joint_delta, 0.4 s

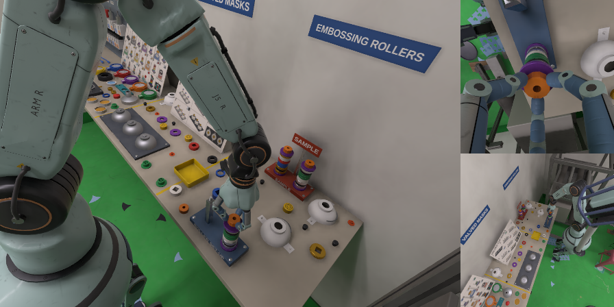R joints 30 13 127 6 33 11, 314 -188 157, 1 -1 -100, 70 -71 1, 27, tips 0 -22 146, 18 10 146, -19 12 146. Torso joints 288. Base. Camera 24 -400 678, 57 51 -65, 73 -67 11

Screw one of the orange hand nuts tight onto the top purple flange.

R500499501501498990485t500513494i484491492m517488491
